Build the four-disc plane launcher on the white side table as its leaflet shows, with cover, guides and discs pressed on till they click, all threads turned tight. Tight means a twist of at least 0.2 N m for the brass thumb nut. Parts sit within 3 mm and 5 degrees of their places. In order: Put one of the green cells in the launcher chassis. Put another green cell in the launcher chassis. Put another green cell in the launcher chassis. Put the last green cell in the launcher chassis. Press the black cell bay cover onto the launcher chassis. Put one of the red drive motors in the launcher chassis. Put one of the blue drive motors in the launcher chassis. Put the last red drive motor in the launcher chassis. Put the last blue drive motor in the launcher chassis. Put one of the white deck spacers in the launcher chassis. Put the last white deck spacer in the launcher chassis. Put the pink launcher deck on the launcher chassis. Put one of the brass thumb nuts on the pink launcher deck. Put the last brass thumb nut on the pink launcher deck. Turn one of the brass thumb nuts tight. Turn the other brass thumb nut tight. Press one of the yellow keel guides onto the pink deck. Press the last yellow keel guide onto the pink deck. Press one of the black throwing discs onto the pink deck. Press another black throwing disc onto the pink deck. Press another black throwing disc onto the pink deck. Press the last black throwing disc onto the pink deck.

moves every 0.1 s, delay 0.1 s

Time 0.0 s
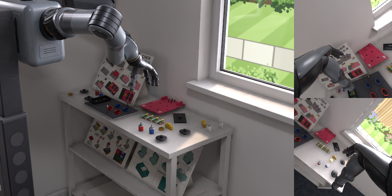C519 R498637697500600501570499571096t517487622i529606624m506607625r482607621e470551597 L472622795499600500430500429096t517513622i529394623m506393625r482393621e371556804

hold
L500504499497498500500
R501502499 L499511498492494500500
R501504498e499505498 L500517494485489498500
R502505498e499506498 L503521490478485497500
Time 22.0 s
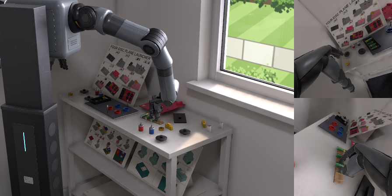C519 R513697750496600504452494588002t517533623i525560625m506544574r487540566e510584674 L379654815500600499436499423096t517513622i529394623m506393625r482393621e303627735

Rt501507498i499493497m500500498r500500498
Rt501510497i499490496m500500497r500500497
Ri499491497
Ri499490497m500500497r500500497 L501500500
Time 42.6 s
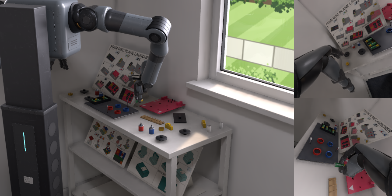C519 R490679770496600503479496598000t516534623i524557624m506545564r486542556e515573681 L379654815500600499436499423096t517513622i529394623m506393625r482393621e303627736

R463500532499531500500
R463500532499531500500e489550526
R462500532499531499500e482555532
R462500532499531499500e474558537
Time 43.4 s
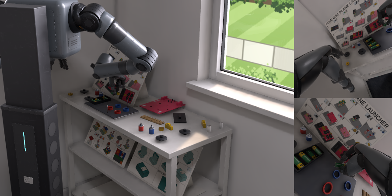C519 R459679798497600501565501576000t516534623i524557624m506545564r486542556e499613707 L379654815499600499436499423096t517513622i529394623m506393625r482393621e303627736

R464502532499531499500
R466505530499529499500
R473510524500522499500e453508536
R483516513500513499500
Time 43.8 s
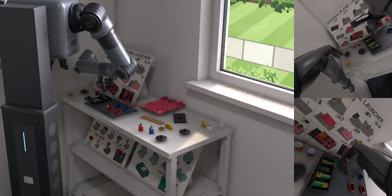C519 R445680809498600500590502544000t516534623i524557624m506545564r486542556e475626727 L379654815499600499436499423096t517513622i529394623m506393625r482393621e303627736

R493515505500506499500 L501500499
hold
hold
hold
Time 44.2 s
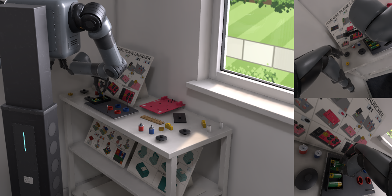C519 R439685814499600499596501528000t516534623i524557624m506545564r486542556e466626733 L379654815500600499436499423096t517513622i529394623m506393625r482393621e303627735

R500501500
R500505500
R500514500499502499500t504510497r500501500
R499518501498502499500
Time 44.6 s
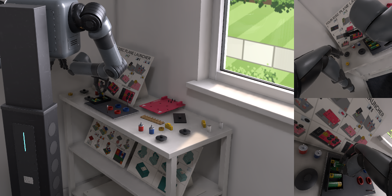C519 R439686814499600499596501528000t516534623i524557624m506545564r486542556e466627733 L379654815500600499436499423096t517513622i529394623m506393625r482393621e303627735

R499516501
R500512500 L499500500
R500509500500500500500
R500505500t502505499i500495499
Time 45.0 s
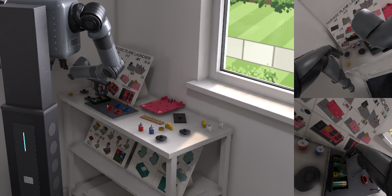C519 R439693814500600497597501526000t516534623i524557624m506545564r486543556e463627734 L379654815500600499436499423096t517513622i529394623m506393625r482393621e303627735

R500502500t499500500i500499500
Rt500499500i500501500
Rt500498500i500501500
Rt500497500i500502500
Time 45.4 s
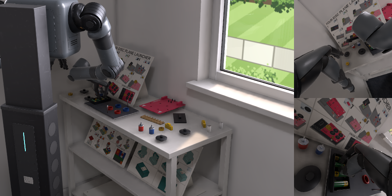C519 R439694815500600497597501526001t516533623i524558625m506545564r486543556e462627734 L379654815500600499436499423096t517513622i529394623m506393625r482393621e303627735

Ri500503500
Rt500496500
Ri500503500
R500498500i500503500
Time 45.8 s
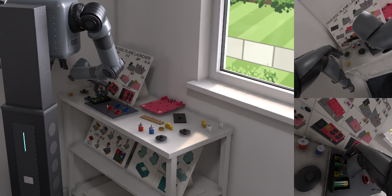C519 R439694814500600497597501526002t516533623i525559624m506545564r486543556e462627734 L379654815500600499436499423096t517513622i529394623m506393625r482393621e303627735

R500493500t500495501i500504500
R500486500 L501500500
R501477500t500499500i500500501m500499503r500499502e507497501
R500478500t500501500m500500506r500499505e507497502
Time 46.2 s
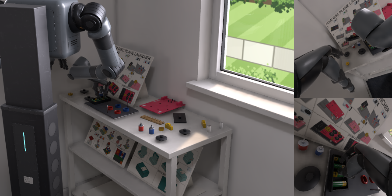C519 R439691814500600497597501526008t516529623i525563624m506545564r486543556e463627734 L379654815500600499436499423096t517513622i529394623m506393625r482393621e303627735

R500489500i500499500m500500506r500499505
Rm500500506r500499505
R500500500i500501500m500500505r500499505
Rm500500504r500499504
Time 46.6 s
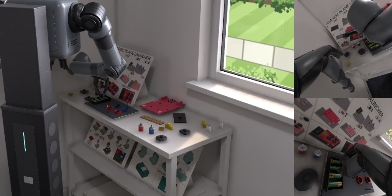C519 R439685814500600497597501526007t516529623i525562625m506544570r487542562e465626734 L379654815500600499436499423096t517513622i529394623m506393625r482393621e303627735

R500496500r500499503
R500490500r500499502
R500486500m500500501
R500483500
